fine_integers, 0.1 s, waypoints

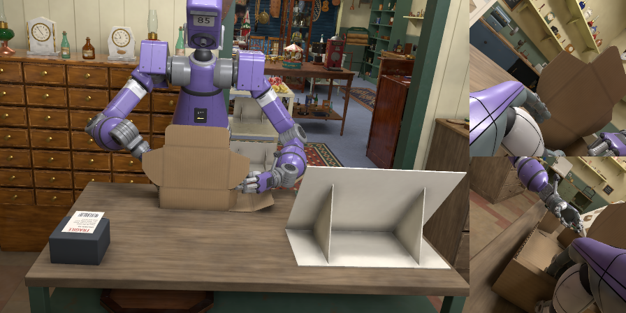R 458 -104 45, 4 13 -99, 5 99 13, 19, tips 15 29 124, 23 63 125, 6 64 125, -10 41 57. L 459 126 77, -3 -100 -8, -99 4 -13, 52, tips 18 -20 124, 21 -87 126, 6 -88 126, -10 -41 64. Base. Camera 1776 22 630, -94 7 -33, 5 100 7
45787,-10356,4479,844,30999,2079,1924,1507,2935,12429,2324,6328,12510,628,6391,12503,-1015,4089,5679,45927,12604,7726,11773,-13821,12332,5236,1833,-1974,12425,2068,-8656,12573,634,-8765,12580,-1003,-4082,6367,0,0,0

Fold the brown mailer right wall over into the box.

45729,-10255,4482,848,31329,2085,464,1576,3256,12321,2323,6370,12509,629,6419,12461,-1018,4177,5974,45979,12594,7202,11917,-13622,12135,5215,1647,-1925,12425,2062,-8636,12574,384,-8536,12570,-1001,-4102,6334,35,9,4
